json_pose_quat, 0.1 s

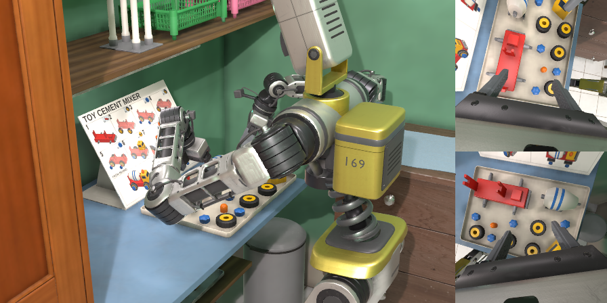R 412 -285 150, 41 20 -89, 44 -90 0, 80. L 441 -76 145, 0 -50 -87, -100 0 0, 90. Base. Camera -505 1361 913, 47 -79 -38, -86 -50 -1
{"right": {"position": [0.412, -0.285, 0.150], "rotation": [0.053, -0.948, -0.218, -0.226], "gripper": 0.080}, "left": {"position": [0.441, -0.076, 0.145], "rotation": [0.183, 0.682, -0.685, 0.183], "gripper": 0.090}, "base": [0.000, 0.000, 0.000]}

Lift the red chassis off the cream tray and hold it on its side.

{"right": {"position": [0.411, -0.285, 0.150]}, "left": {"position": [0.468, -0.101, 0.121], "rotation": [0.182, 0.682, -0.684, 0.184]}}
